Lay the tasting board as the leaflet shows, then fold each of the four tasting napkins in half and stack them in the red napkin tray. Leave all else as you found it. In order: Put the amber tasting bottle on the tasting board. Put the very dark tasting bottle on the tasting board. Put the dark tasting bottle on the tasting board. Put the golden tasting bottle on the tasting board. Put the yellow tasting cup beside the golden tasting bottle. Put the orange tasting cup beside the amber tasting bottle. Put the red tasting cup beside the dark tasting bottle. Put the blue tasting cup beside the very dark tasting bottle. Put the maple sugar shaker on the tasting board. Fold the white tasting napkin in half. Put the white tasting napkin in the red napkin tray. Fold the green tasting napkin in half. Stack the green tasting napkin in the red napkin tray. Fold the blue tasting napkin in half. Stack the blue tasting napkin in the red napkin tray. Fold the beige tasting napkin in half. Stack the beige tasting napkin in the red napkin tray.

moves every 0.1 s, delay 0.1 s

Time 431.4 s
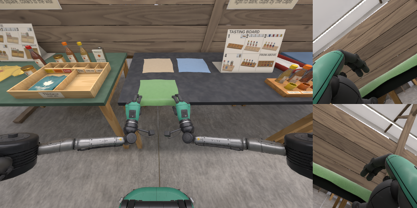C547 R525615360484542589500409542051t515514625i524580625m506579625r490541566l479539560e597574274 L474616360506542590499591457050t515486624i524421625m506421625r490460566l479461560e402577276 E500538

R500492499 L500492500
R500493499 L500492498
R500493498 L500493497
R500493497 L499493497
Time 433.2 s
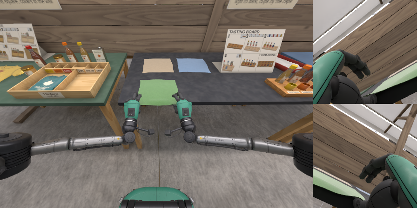C547 R526610358484542589500409542037t515521625i524572625m506573625r490541566l479539560e600572273 L474611358506542590499591458037t515480624i524428625m506426625r490460566l479461560e400575275 E500538

R500502499t500505500i500495500m500496500 L500502499t500497500i500505500m500504500
Rt500505500i500495500m500496500 L500502499t499496500i500505500m500504500
R500502500t500505500i500495500m500496500 L500502499i500505500m500504500
R500502500t500505500i500495500m500496500 L500502499t500496500i500505500m501504500
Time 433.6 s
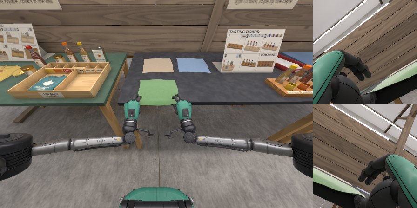C547 R526611358484542589500409542026t515526625i524566625m506568625r490541566l479539560e600572273 L474612358506542590499591458028t515476624i524434625m506432625r490460566l479461560e400575275 E500538

R499502499t500505500i500495500m500496500 L500502499t500496500i500505500m501504500
R499502499t500505500i500494500m500496500 L500502499t500496500i500505500m500504500
R500502499t499505500i500494500m500496500 L500502499t500496500i500505500m500504500
R500502499t499505500i500494500m500496500 L500502499t500496500i500506500m500504500
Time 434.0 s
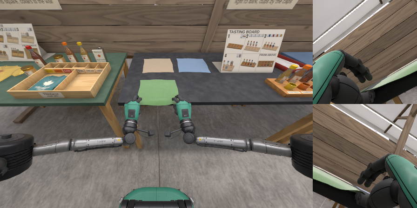C547 R525612358484542589500409542015t516532625i524560626m506563625r490541566l479539560e599573273 L474613358506542590499591458018t515471624i524441626m507437625r490460566l479461560e400576275 E500538

R500502499t500505500i500494500m500496500 L500502500t500496500i500506500m500504500
R500502499t500506499i500494499m500495500 L499502500t500496500i500506499m500504500
Rt500506500i500494499m500495500 Lt500496500i500506499m500504500
Rt500505500i500495499m500495500 L500500499t500496500i500505499m500504500
